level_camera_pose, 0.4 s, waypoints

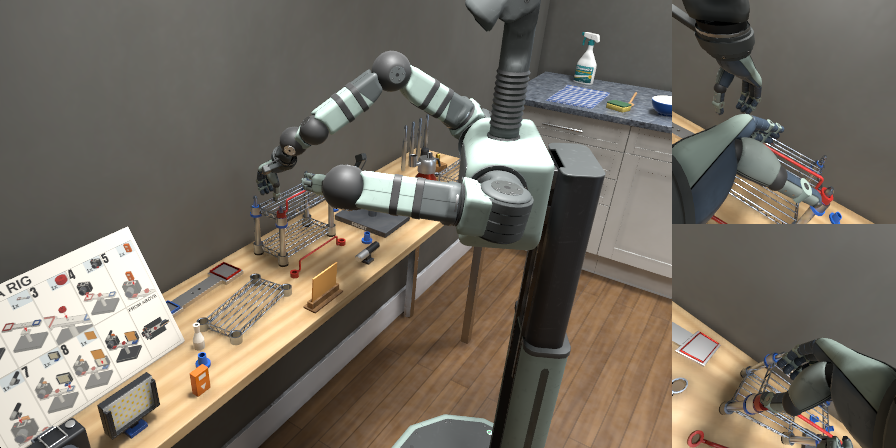R -173 678 1381, -1 100 0, -65 -1 76, 38, tips 13 14 104, 18 65 105, 4 65 105, -10 65 103. L -29 656 1445, 0 27 96, 100 1 0, 81, tips 13 11 103, 17 -89 104, 3 -89 105, -10 -90 102. Base. Camera 914, 0 49 87, 100 -1 0
R457669595499600500435499576038t500500500i500500500m500500500r500500500 L493664611500527596600501500081t500500500i500500500m500500500r500500500 B500500500

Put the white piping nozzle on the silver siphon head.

R456669595499600500435499576038 L493664611499527596600501500081r500500501 B564574625
